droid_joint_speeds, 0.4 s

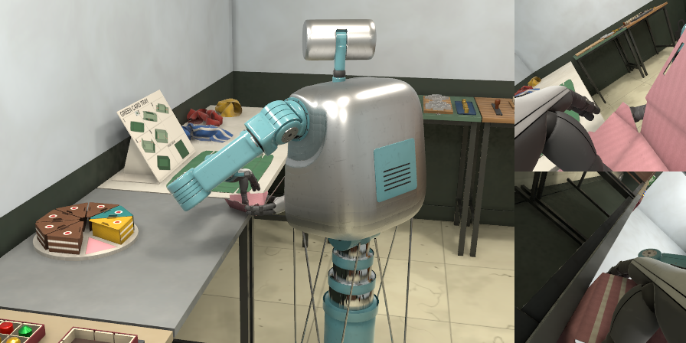R joints 12 23 -65 108 -1 1 -73, 339 103 823, 87 49 -5, -49 87 4, 96, tips 17 -30 113, 21 117 117, 4 120 117. L joints 40 51 -58 120 68 -41 -3, 386 78 827, -9 -32 -94, -52 82 -23, 96, tips 16 9 123, 21 -106 124, 5 -107 126. Torso joints 271. Base. Camera -1181 1403 1598, 72 -62 -31, -65 -76 0

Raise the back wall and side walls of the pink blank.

[0.00, -0.01, 0.00, -0.01, 0.00, 0.00, 0.00, 0.00, 0.000, 0.000, 0.000, 0.000, 0.000, 0.000, 0.000, 0.000, 0.000, 0.00, 0.00, 0.00, 0.00, 0.00, 0.00, 0.00, 0.00, 0.000, 0.000, 0.000, 0.000, 0.000, 0.000, 0.000, 0.000, 0.000, 0.000, 0.000, 0.000, 0.000]
